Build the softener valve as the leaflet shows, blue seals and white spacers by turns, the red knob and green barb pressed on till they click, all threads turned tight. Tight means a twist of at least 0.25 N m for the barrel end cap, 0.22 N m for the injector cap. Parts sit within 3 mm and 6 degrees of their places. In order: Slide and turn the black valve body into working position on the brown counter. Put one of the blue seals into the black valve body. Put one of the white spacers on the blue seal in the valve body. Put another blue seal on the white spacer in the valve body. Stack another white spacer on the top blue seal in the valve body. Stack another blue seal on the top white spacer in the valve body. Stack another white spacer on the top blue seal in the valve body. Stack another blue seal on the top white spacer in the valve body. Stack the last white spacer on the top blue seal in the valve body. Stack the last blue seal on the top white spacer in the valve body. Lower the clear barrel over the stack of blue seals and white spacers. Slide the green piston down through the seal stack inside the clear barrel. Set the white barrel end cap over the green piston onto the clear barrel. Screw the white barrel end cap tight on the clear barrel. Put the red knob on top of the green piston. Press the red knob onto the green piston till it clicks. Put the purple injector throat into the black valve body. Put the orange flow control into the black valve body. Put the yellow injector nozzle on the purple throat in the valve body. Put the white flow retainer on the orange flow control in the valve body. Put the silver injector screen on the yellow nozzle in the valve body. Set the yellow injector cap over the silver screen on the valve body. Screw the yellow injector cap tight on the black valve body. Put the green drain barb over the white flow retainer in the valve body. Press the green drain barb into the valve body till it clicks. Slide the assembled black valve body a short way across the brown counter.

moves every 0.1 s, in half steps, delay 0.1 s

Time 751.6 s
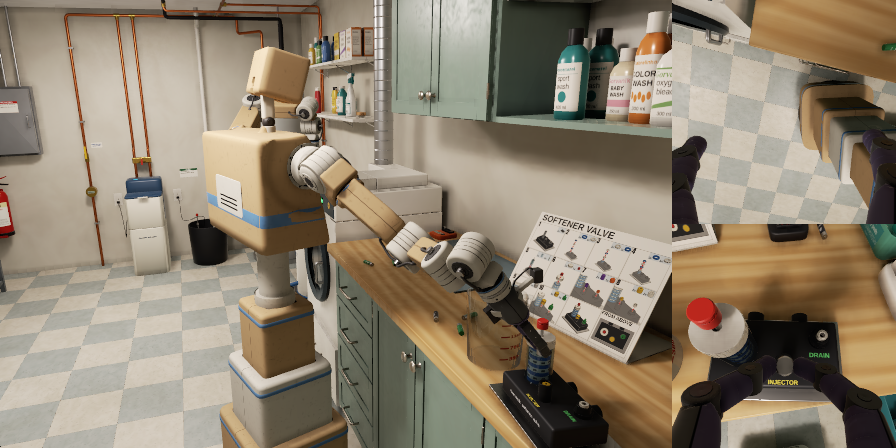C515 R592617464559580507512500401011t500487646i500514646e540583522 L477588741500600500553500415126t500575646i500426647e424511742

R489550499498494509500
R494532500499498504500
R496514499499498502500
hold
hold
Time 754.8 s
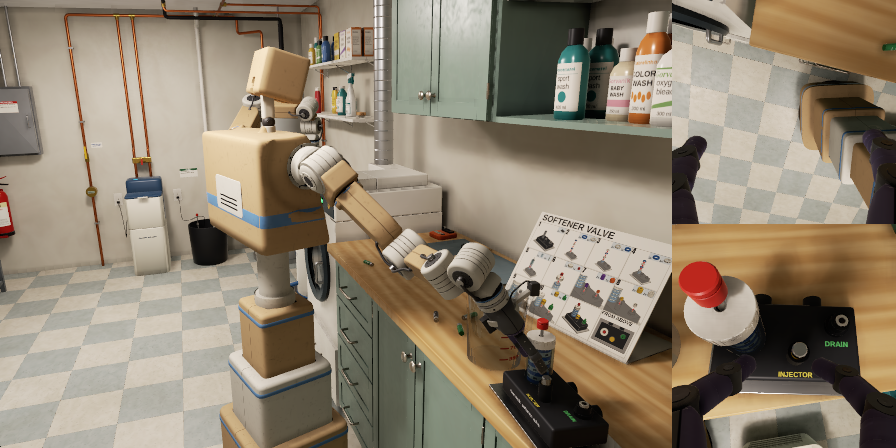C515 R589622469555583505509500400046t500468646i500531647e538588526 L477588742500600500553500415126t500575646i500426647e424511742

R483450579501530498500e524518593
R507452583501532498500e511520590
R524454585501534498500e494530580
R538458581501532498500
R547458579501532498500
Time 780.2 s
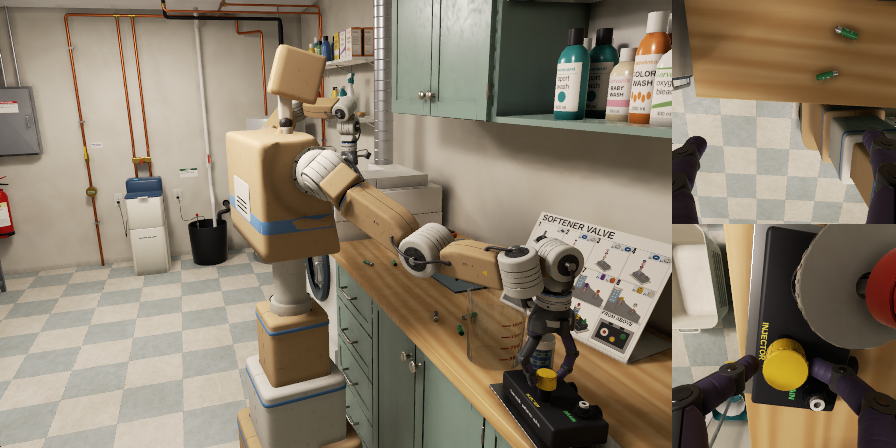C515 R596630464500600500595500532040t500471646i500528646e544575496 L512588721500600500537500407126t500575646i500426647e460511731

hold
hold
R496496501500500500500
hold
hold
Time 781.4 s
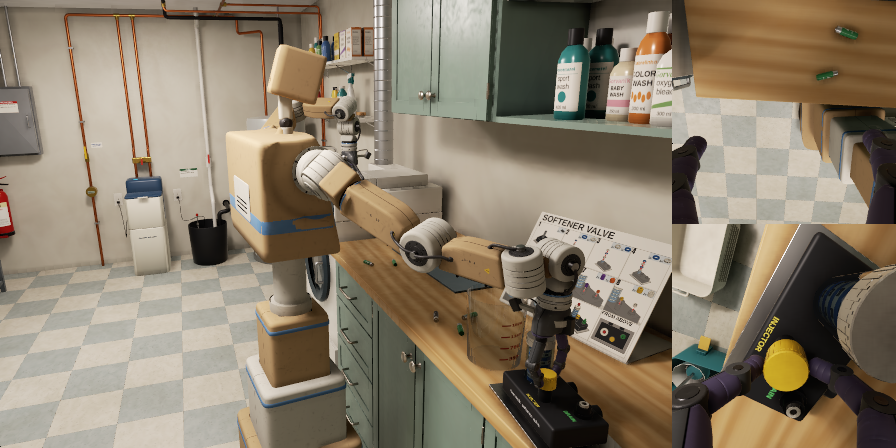C515 R596630463500600500582500558034t500477646i500527646e544573494 L512588721500600500537500407126t500575646i500426647e460511731

Rt500512496i500479494
R497496503500508500500t500517494i500474491
R497494503500546500500
R496494501500588500500t500518493i500475491
R496496501500610500500
R497496503500614500500
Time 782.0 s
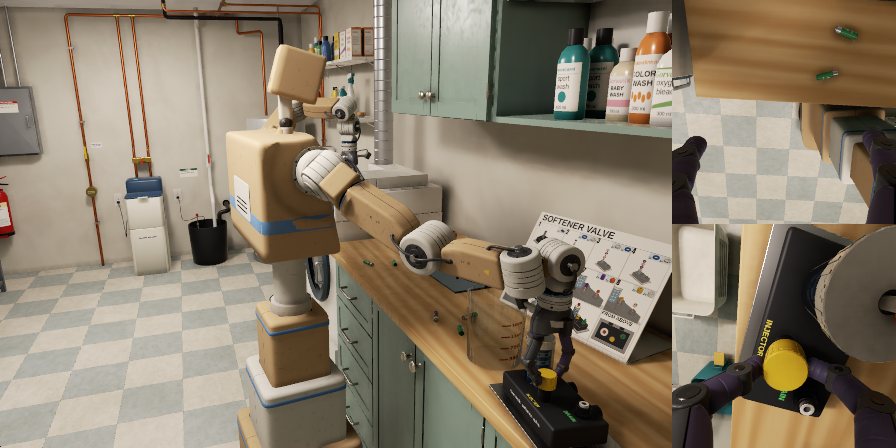C515 R597630464500600501596500529030t500478646i500524646e544575496 L512588721500600500537500407126t500575646i500426647e460511731

R497496503498612501500
R498496501498616501500
R498494501498614499500
R498496501498608499500
R498496499500566500500
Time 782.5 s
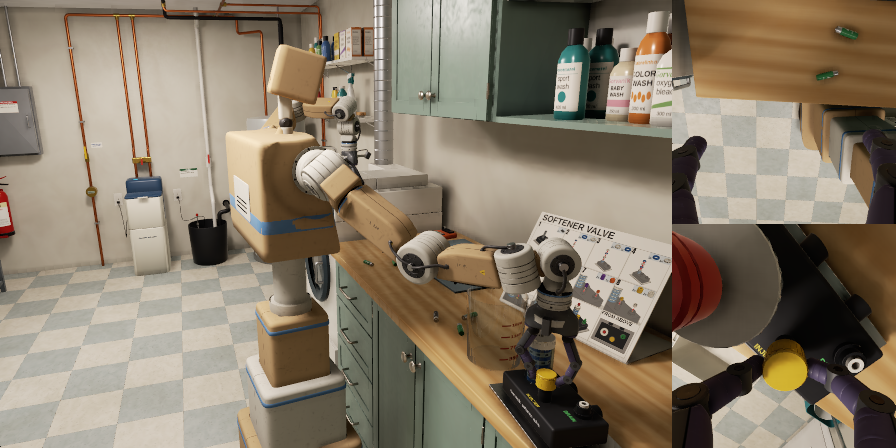C515 R596630464500600500572500431029t500478646i500524646e543582501 L512588721500600500537500407126t500575646i500426647e460511731

R498496499500524500500
hold
hold
R498494499500496500500t500513496i500482494
R498494499500494500500t500505499i500494499
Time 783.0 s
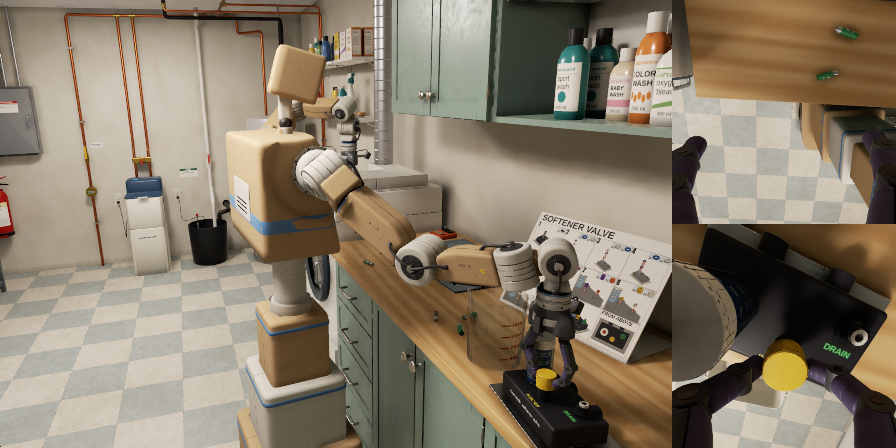C515 R596630464500600500548500412029t500477646i500523646e543583502 L512588721500600500537500407126t500575646i500426647e460511731

R498496499500490500500t500499500i500501500
R498496499499478498500t500497500i500503500
R498496501499444498500t500497500i500504500
R496496501500410500500
R496496501500392500500t500498500i500501500
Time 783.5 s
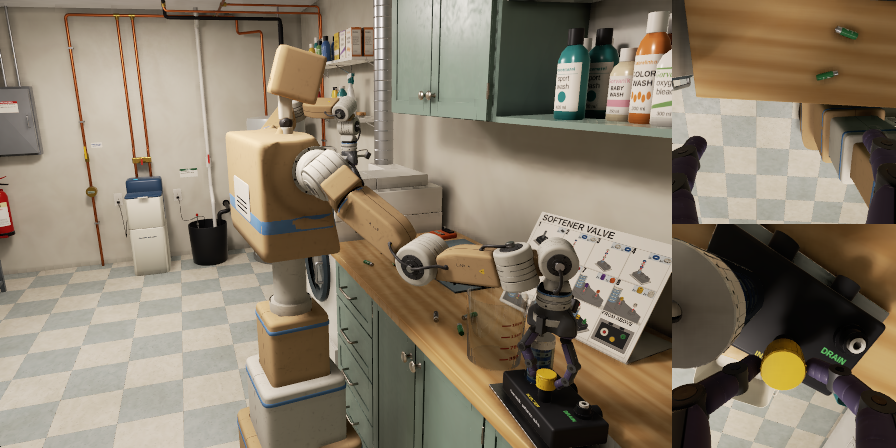C515 R597630464500600500564500423036t500474646i500526646e543583502 L512588721500600500537500407126t500575646i500426647e460511731

R496496501500390500500i500501500
R496496501500390500500
R497496503500390500500e505468478
R496494501499390498500
R496494501502398499500
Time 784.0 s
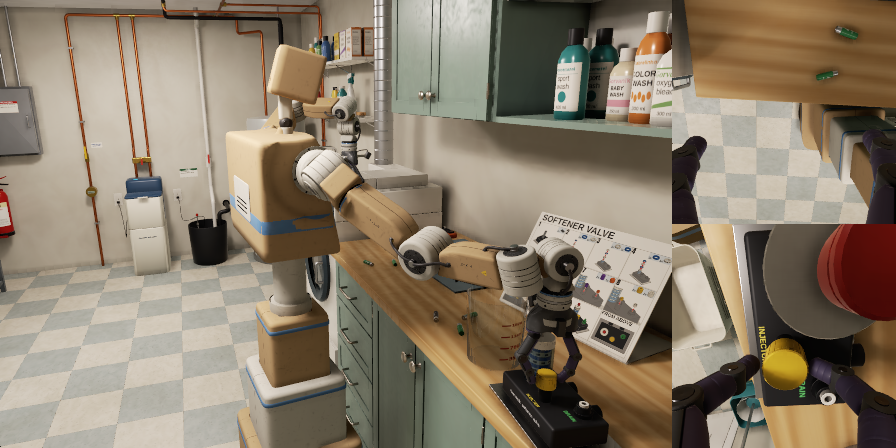C515 R597630464500600500599500513040t500472646i500528646e544577498 L512588721500600500537500407126t500575646i500426647e460511731

R497496503502436499500
hold
Rt500499500
R496494501
R496494501500500500500t500506500i500496501
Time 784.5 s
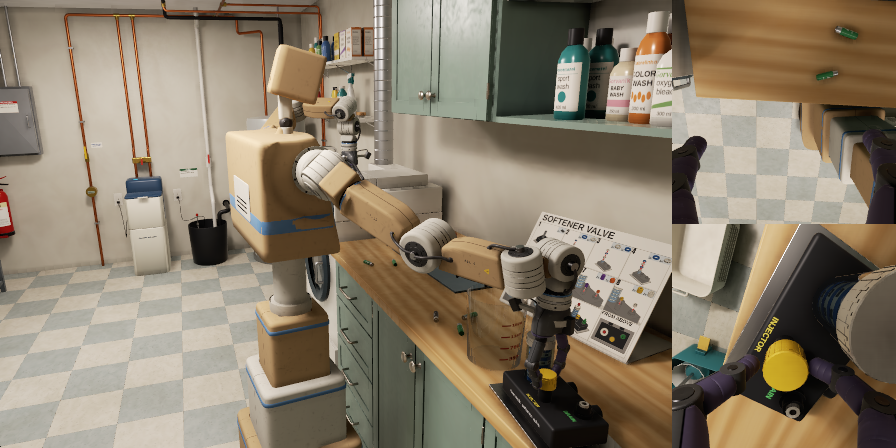C515 R597630464500600500582500558040t500471646i500528646e544573495 L512588721500600500537500407126t500575646i500426647e460511731

Ri500496500
Ri500495500
Rt500506500i500500499
Rt500505498i500493498
Rt500511496i500483495
Rt500516493i500473490
Rt500517494i500472490
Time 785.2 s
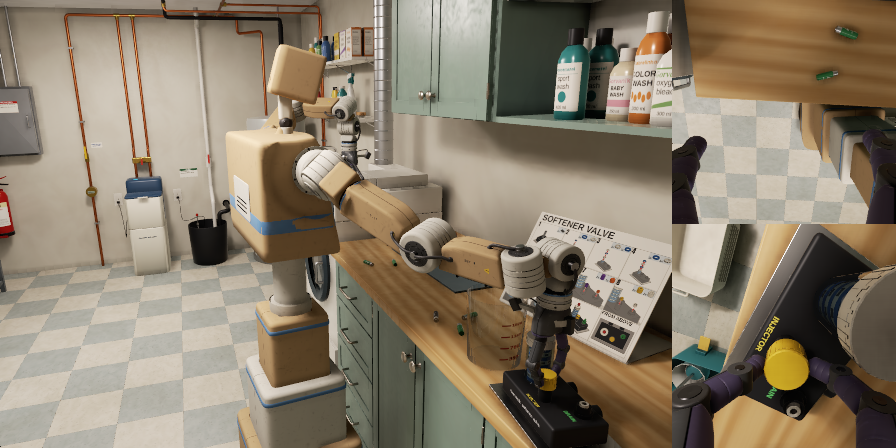C515 R596630463500600501582500558031t500478646i500525646e544573494 L512588721500600500537500407126t500575646i500426647e460511731

R497496503500508500500t500517494
R497496503500546500500
R497496503500588500500t500517493i500474490
R497496503500612500500
R496496501498616501500
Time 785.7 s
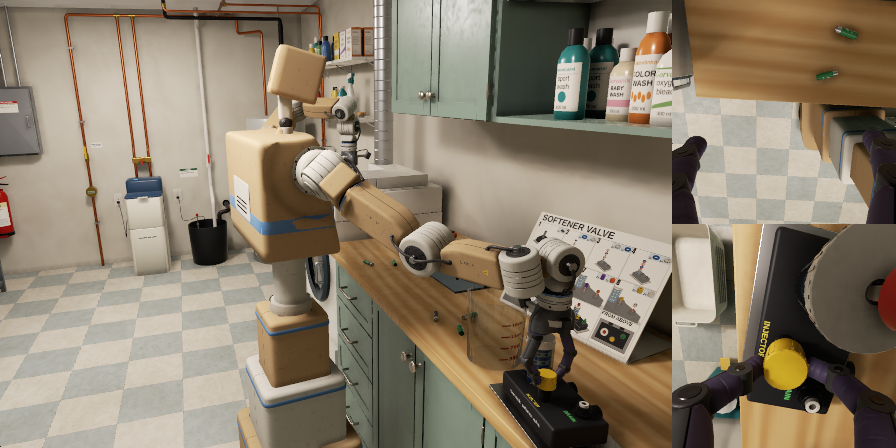C515 R596630464500600501598500518029t500478646i500524646e544575496 L512588721500600500537500407126t500575646i500426647e460511731

R496496501498612501500
R497496503498612501500
R498496501500614500500
R498496501500606500500
R498496501498568501500
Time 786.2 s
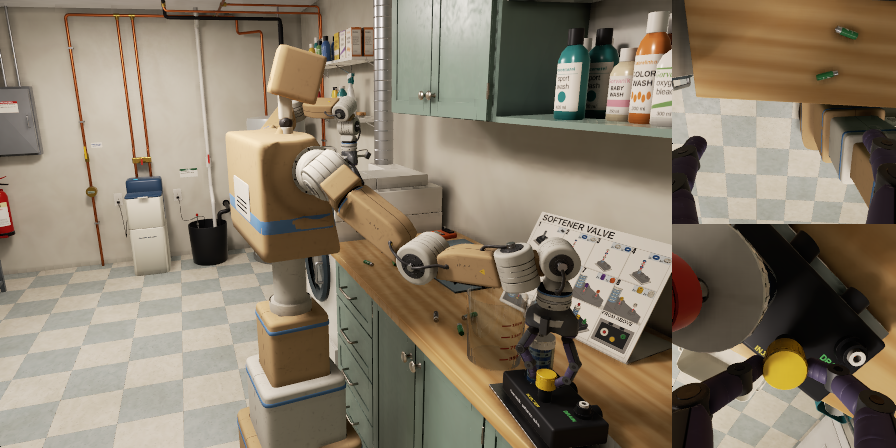C515 R596630464500600501566501424029t500477646i500523646e543582501 L512588721500600500537500407126t500575646i500426647e461511731

R498496501498526501500
hold
hold
R498496501499496498500t500514495i500481494
R498496501499494498500t500505499i500493499
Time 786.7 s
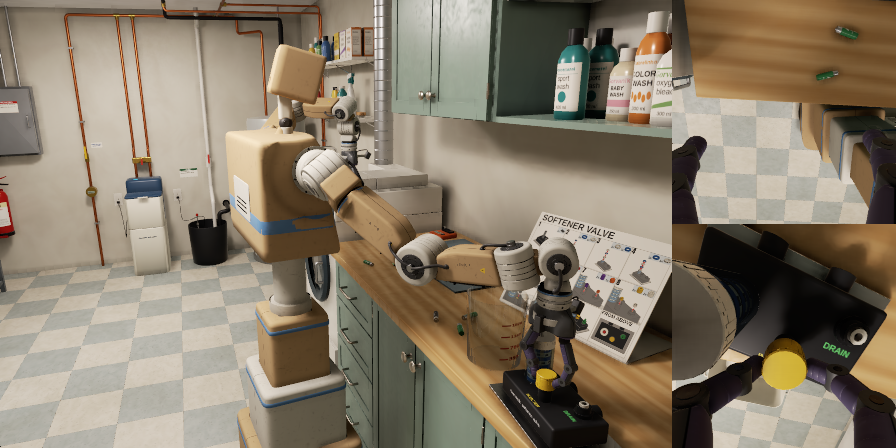C515 R596630464499600500548500412029t500477646i500523646e543583502 L512588721500600500537500407126t500575646i500426647e461511731

R498496499500490500500t500499500i500501500
R498496499500478500500t500497500i500503500
R496496501500444500500t500497500i500504500
R496496501500412500500
R496496501500394500500t500498500
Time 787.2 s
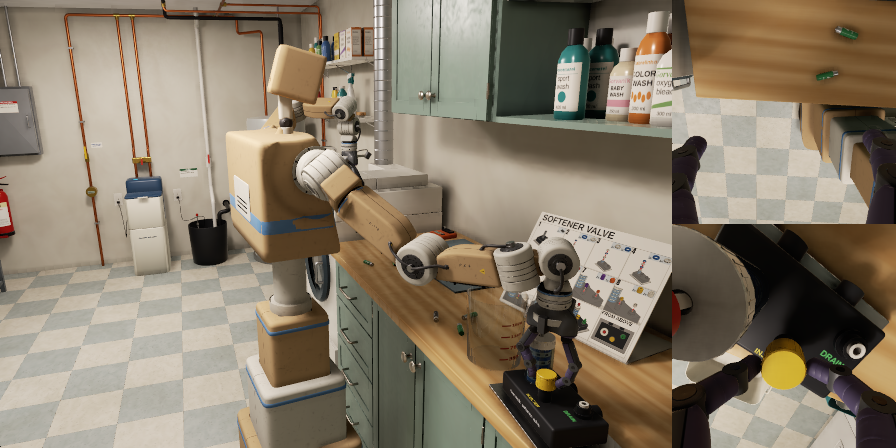C515 R596630464500600500571500430036t500473646i500527646e543583502 L512588721500600500537500407126t500575646i500426647e461511731

R496496501500388500500t500498500
R496496501502388499500e505470478
R499496502502390499500
R499496502502392499500i500501500
R496496501500400500500
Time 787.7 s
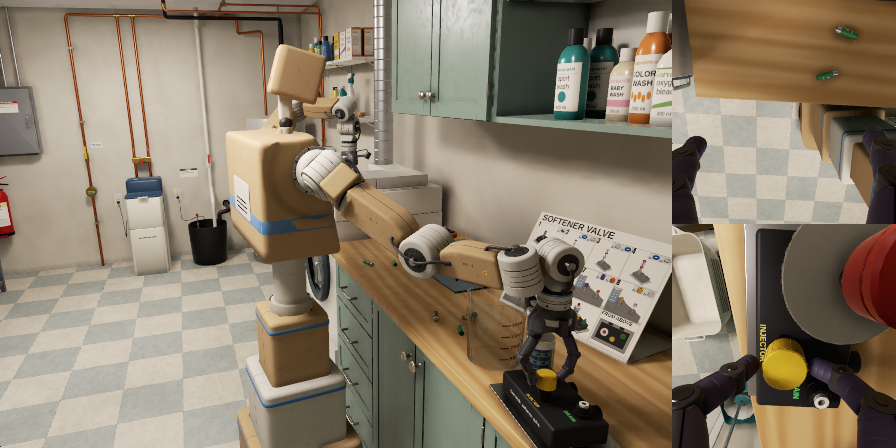C515 R597630464500600500597500523040t500471646i500528646e544577498 L512588721500600500537500407126t500575646i500426647e460511731

R494496502499438498500
R494496502502478499500
R497494503500496500500
hold
R497496503
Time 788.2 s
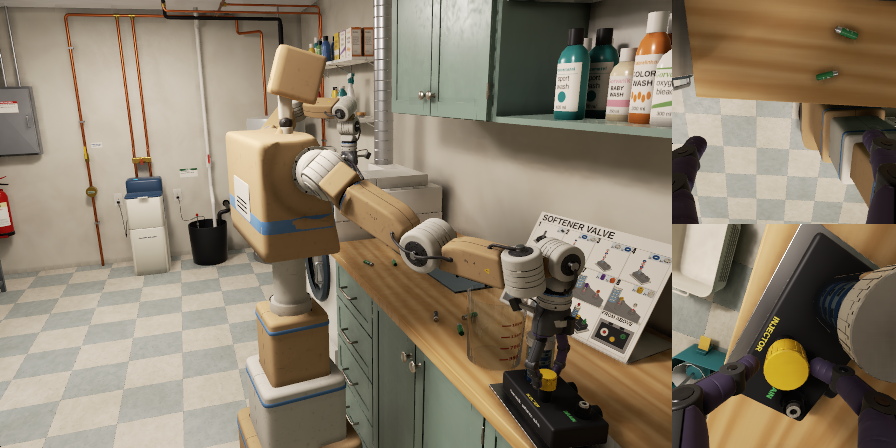C515 R597630464500600500581500558041t500471646i500528646e544573495 L512588721500600500537500407126t500575646i500426647e460511731

Rt500506500i500495500
hold
Rt500506500i500495500
Rt500506500i500501500
Rt500504499i500494499
Rt500510496i500484495
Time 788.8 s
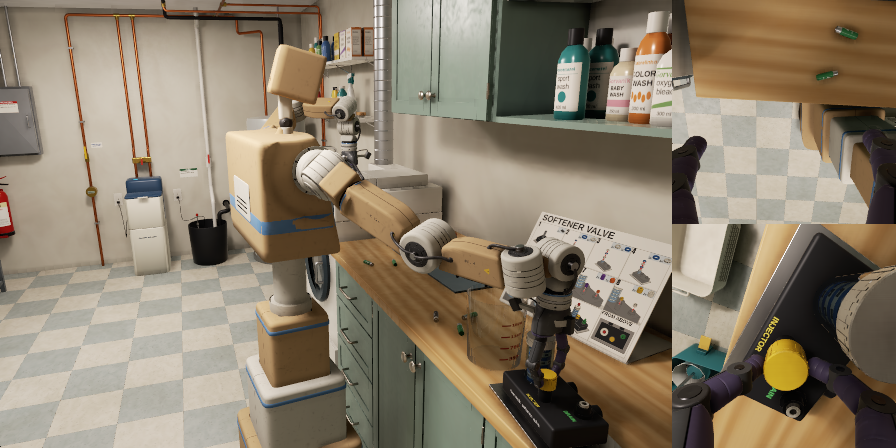C515 R596630464500600500582500558032t500478647i500527647e544573495 L512588721500600500537500407126t500575646i500426647e460511731

Rt500515494i500474491
Rt500517493i500473489
R496496501500508500500t500518493i500473490
R496496501500548500500
R496496501500590500500
R496496501500610500500
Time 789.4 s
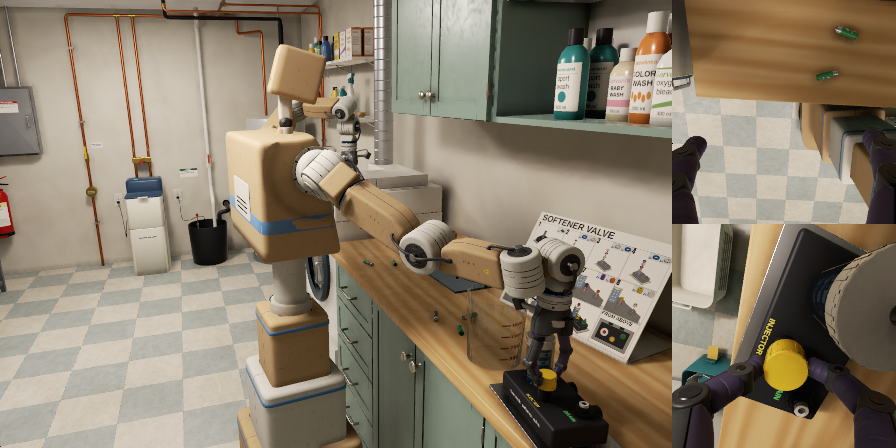C515 R596630464500600500592500538029t500479646i500524646e544574495 L512588721500600500537500407126t500575646i500426647e460511731

R498496501500614500500
R498496501498614501500
R498496501498614501500
R498496501498614499500
R498496499498606499500
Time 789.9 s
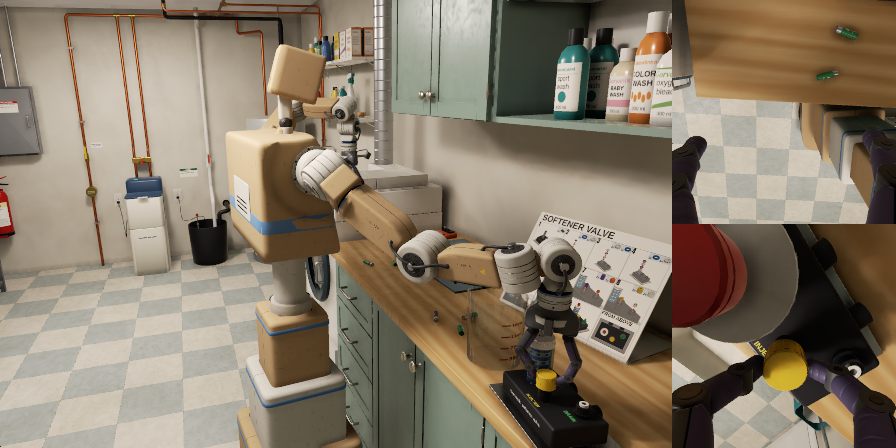C515 R596630464500600501580501439029t500478646i500523646e543581501 L512588721500600500537500407126t500575646i500426647e460511731

R498496499500568500500
R498496499500526500500
hold
hold
Rt500514495i500481493
R498496499500494500500t500505499i500493499
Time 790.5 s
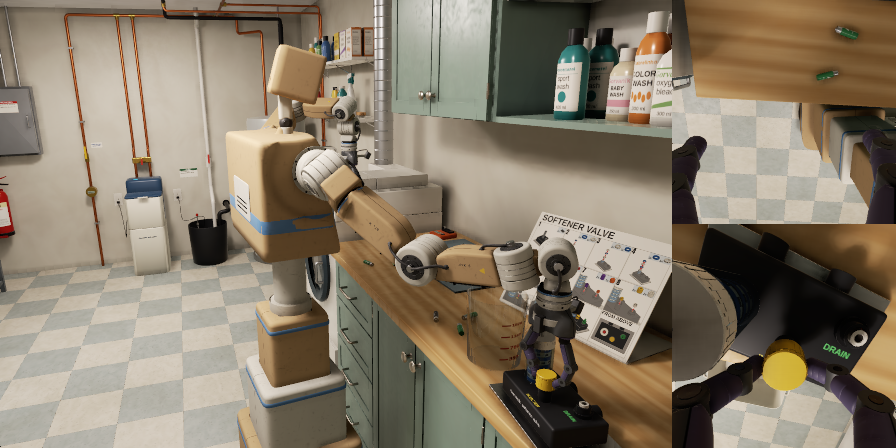C515 R596630464500600501548501412029t500478646i500523646e542583502 L512588721500600500537500407126t500575646i500426647e460511731

R498496499500490500500t500499500i500501500
R496496499500478500500t500497500i500503500
R496496499498444501500t500496500i500505500
R496496501500410500500
R498496501500392500500i500502500
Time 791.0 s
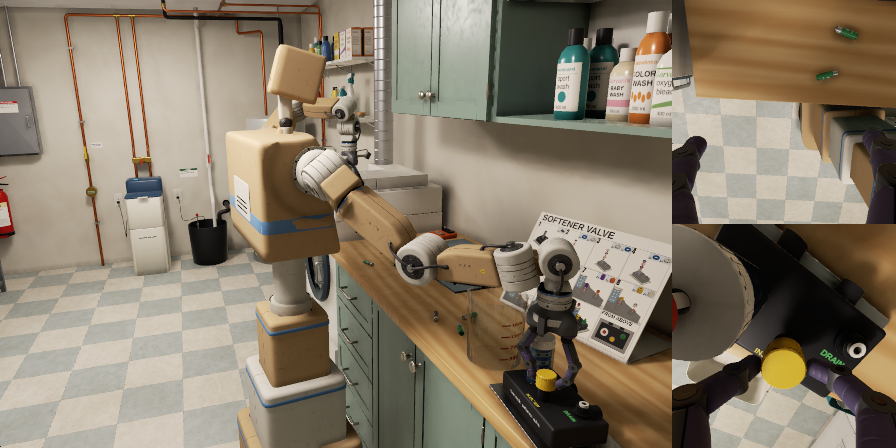C515 R596630464500600500571500430037t500473646i500527647e543583502 L512588721500600500537500407126t500575646i500426647e460511731

R499496502500390500500t500498500e506474482
R496496501502390499500
R496496501502392499500
R496496501502392499500
R497496503499398498500i500501500
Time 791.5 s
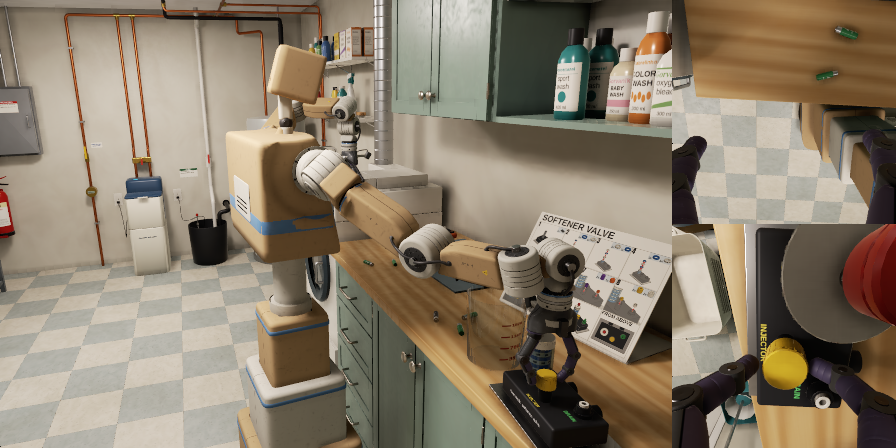C515 R597630463499600500597500523040t500471646i500528647e544577497 L512588721500600500537500407126t500575646i500426647e460511731

R495496503499438498500
R497496503500476500500
hold
R496494501
hold
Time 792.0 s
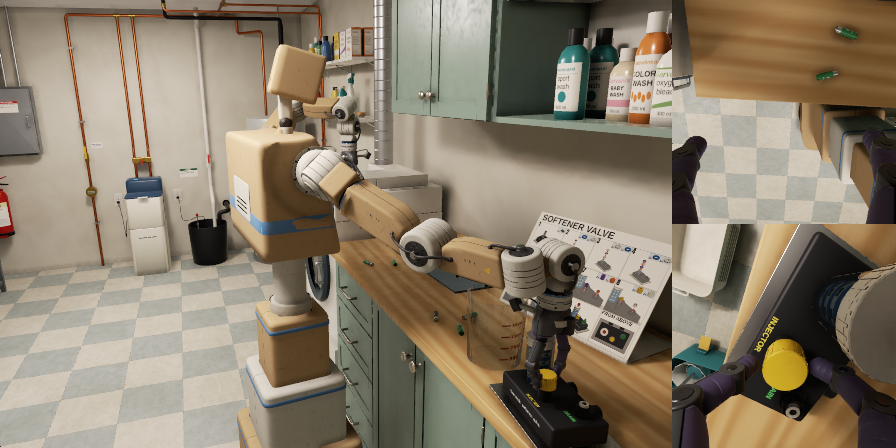C515 R597630464500600500582500558041t500471646i500529647e544573495 L512588721500600500537500407126t500575646i500426647e460511731

hold
Rt500506500i500495500
hold
Rt500506500i500495500
Rt500506500i500501500
Rt500502499i500499499
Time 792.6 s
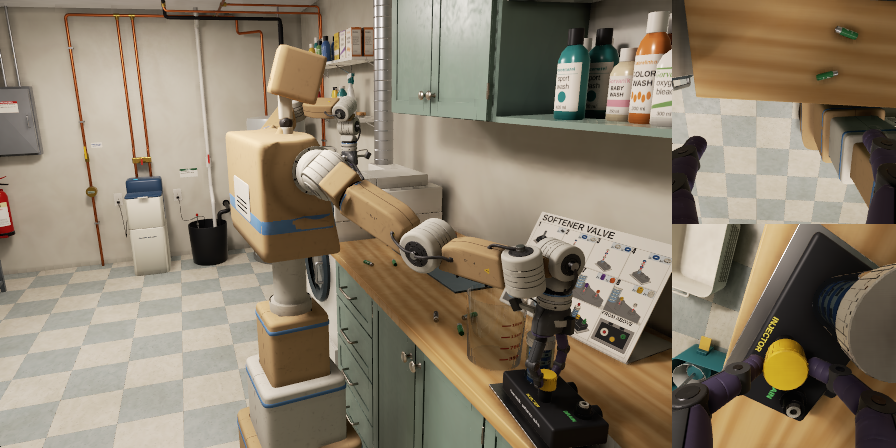C515 R597630464500600500582500557033t500476646i500526647e544573495 L512588721500600500537500407126t500575646i500426647e460511731

Rt500507497i500489497
Rt500513495i500478493
Rt500518493i500472490
R496496501500506500500i500474490
R496496501500546500500
R496496501500588500500
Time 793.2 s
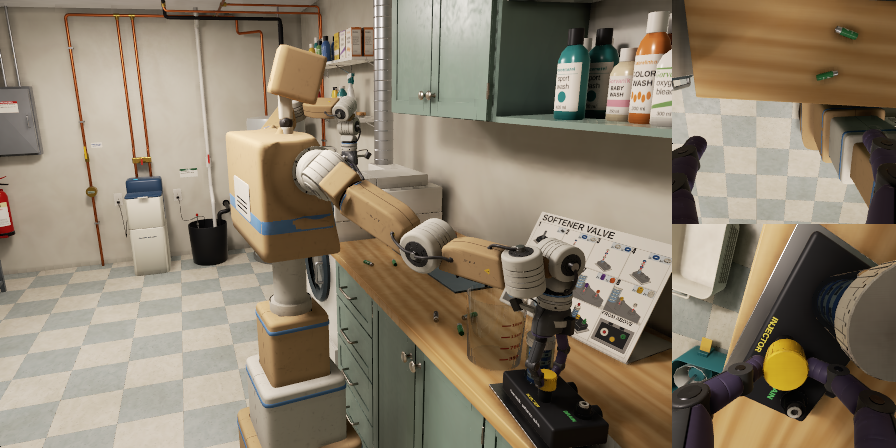C515 R597630464500600500585500553029t500478646i500524646e544573495 L512588721500600500537500407126t500575646i500426647e460511731

R496496501500610500500
R496496501500614500500
R496496501498614501500
R498496501498614501500
R498496501498612501500
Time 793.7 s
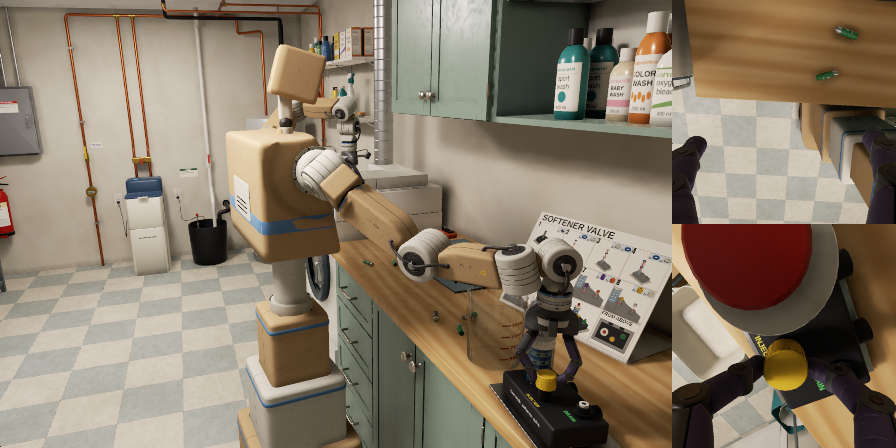C515 R596630464499600501590501457029t500478646i500524646e543580500 L512588721500600500537500407126t500575646i500426647e460511731

R498496501498606501500
R498496499498570499500
hold
R498496499500502500500
hold
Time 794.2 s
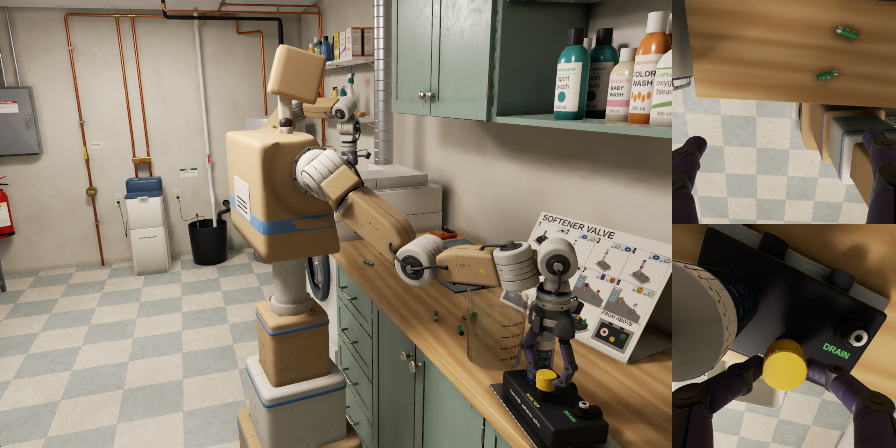C515 R596630464500600500548500412029t500478646i500523646e542584502 L512588721500600500537500407126t500575646i500426647e460511731

hold
Rt500514495i500481494
R498496499500494500500t500505499i500493499
R498496499500488500500t500499500i500501500
R496496499500478500500t500497500i500503500
R496496499499446498500t500496500i500505500
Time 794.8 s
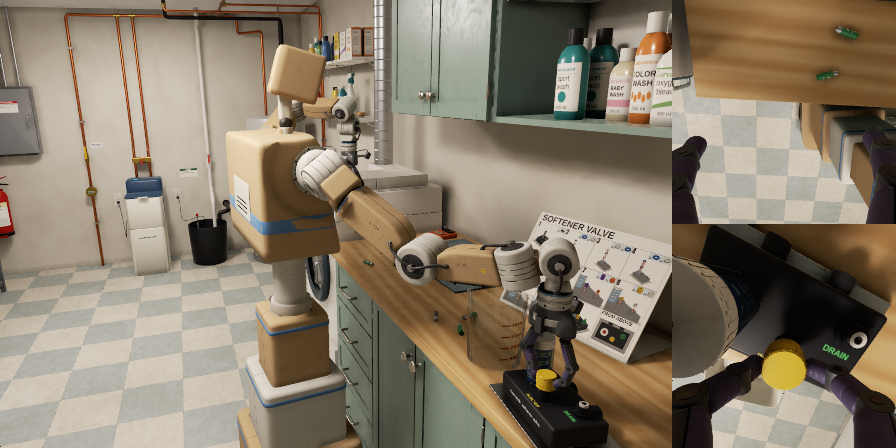C515 R597630464500600501552501415032t500475646i500524646e543583502 L512588721500600500537500407126t500575646i500426647e460511731

R496496501499410498500
R499496502500392500500i500501500
R499496502500390500500t500499500i500501500e508472481
R496496501500390500500t500499500
R496496501502392499500
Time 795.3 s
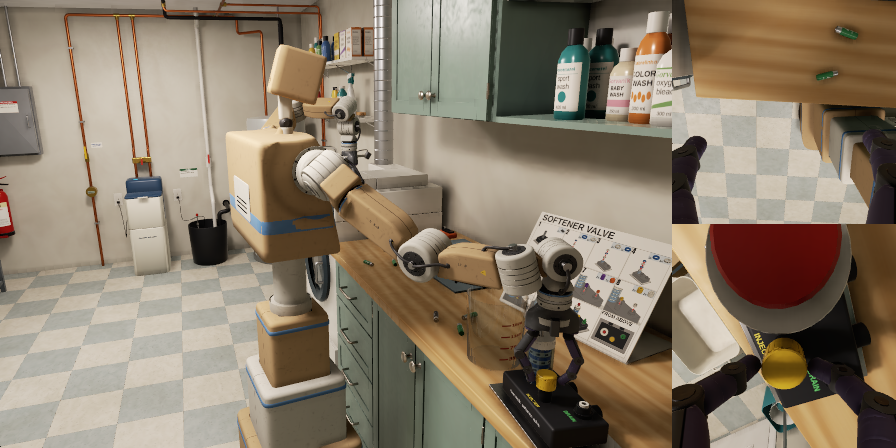C515 R597630464500600500599500484039t500472646i500528646e543580500 L512588721500600500537500407126t500575646i500426647e460511731

R496496501502392499500
R496496501500398500500
R497496503500436500500
hold
hold
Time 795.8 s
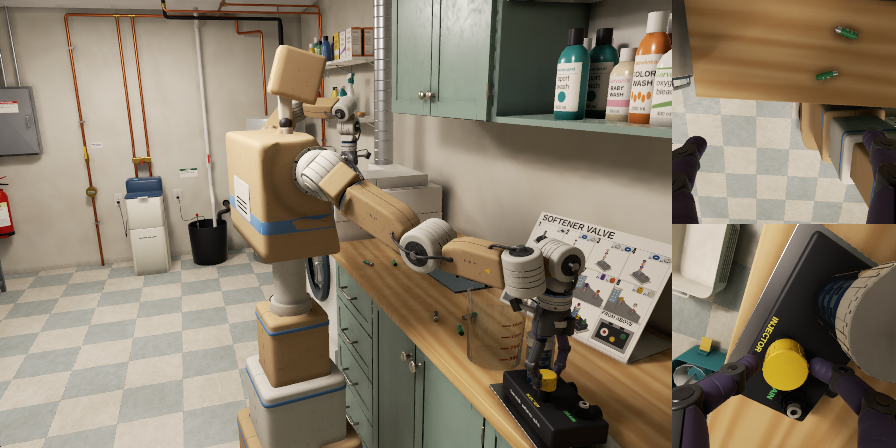C515 R597630464500600500582500558040t500471646i500528646e544573495 L512588721500600500537500407126t500575646i500426647e460511731

hold
Rt500506500i500495500
R494496502500500500500
Rt500506500
Rt500506500i500501500
Rt500504499i500494499
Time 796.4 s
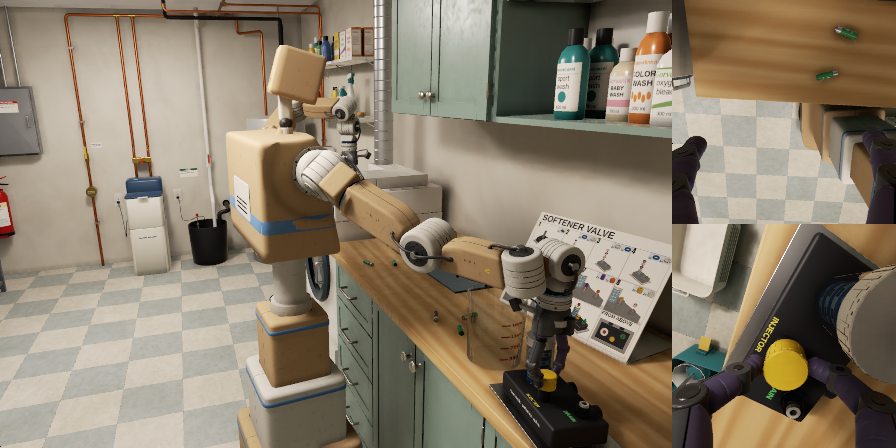C515 R596630464500600500582500558032t500477647i500526647e544573494 L512588721500600500537500407126t500575646i500426647e460511731

Rt500510496i500484495
Rt500515494i500474491
Rt500517493i500473489
R497496503500524500500t500517493i500473490
R496496501500570500500
R496496501500602500500
R496496501498612501500
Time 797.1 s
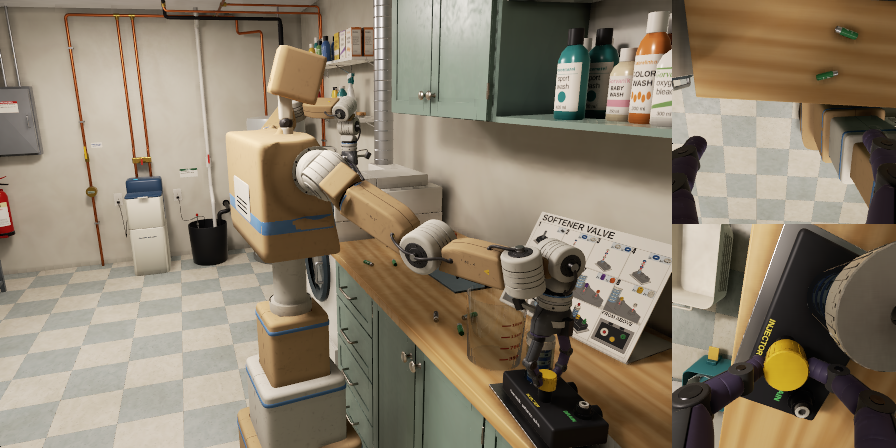C515 R596631464499600501593500538029t500479646i500524646e544575496 L512588721500600500537500407126t500575646i500426647e460511731

R498496501498614501500
R498496501498612499500
R498496501498612499500
R498496501500616500500
R498496499500590500500
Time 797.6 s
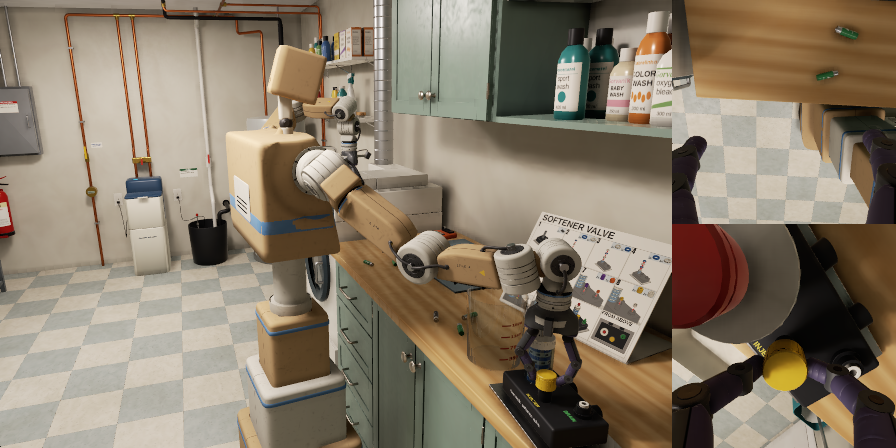C515 R596631464500600500579500439029t500478646i500523646e543582501 L512588721500600500537500407126t500575646i500426647e460511731

R498496499498542501500
R496496499498512501500
hold
hold
R496496499500496500500t500510497i500488496
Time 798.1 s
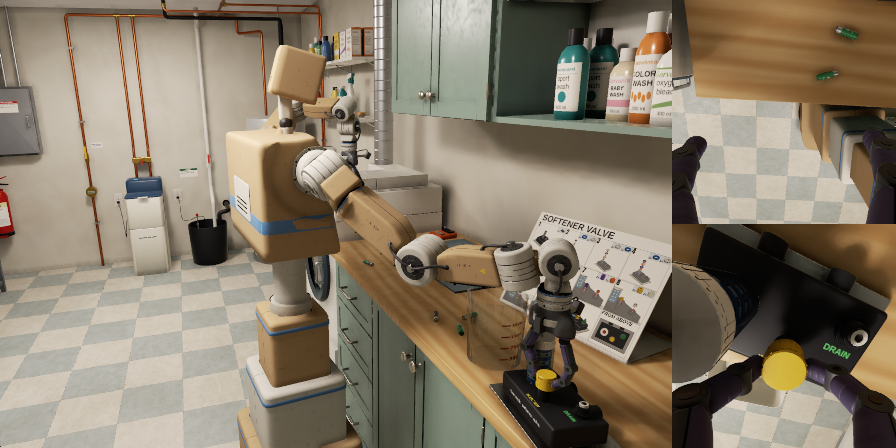C515 R596631464499600500548501412029t500477646i500523646e543583502 L512588721500600500537500407126t500575646i500426647e460511731

R496496499500494500500t500501500i500499500
R498496499500490500500t500498500i500502500
R496496499500478500500t500496500i500504500
R496496501500444500500i500504500
R496496501499410498500t500498500
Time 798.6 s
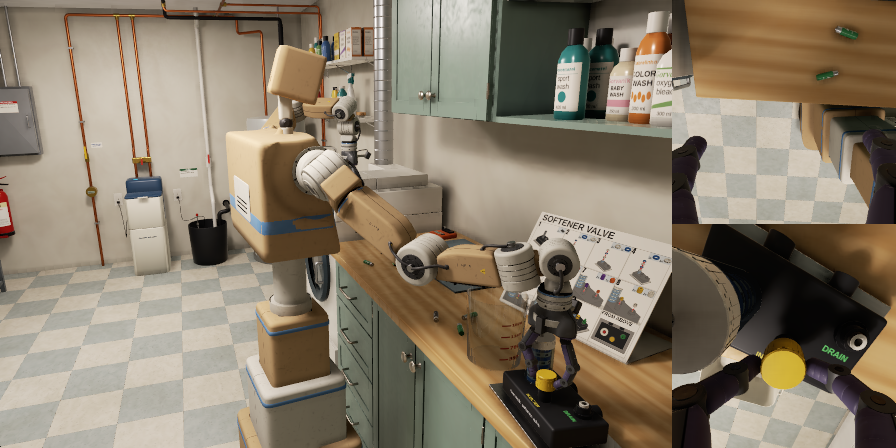C515 R596630464499600500558501419036t500473646i500526646e543583502 L512588721500600500537500407126t500575646i500426647e460511731

R499496502499394498500t500498500
R499496502500388500500e508472481
R496494501502390499500i500501500
R496494501502390499500
R496496501500392500500
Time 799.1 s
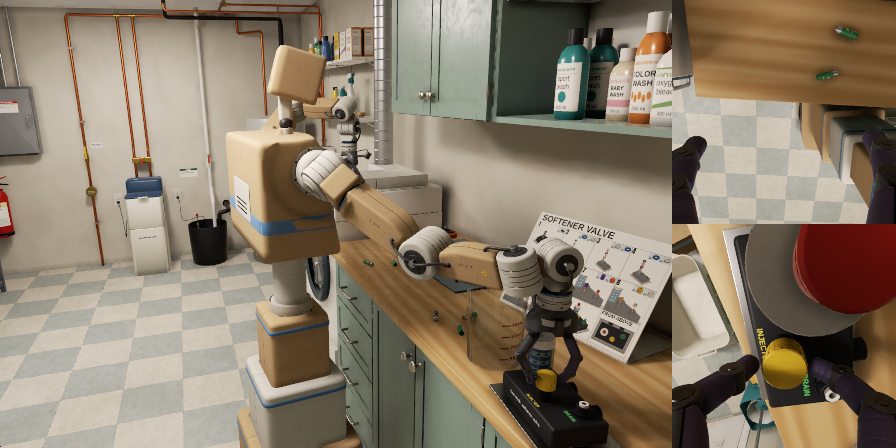C515 R597630464500600500600500503040t500471646i500528646e544578498 L512588721500600500537500407126t500575646i500426647e460511731

R496494501500400500500
R497494503502436499500
hold
hold
hold
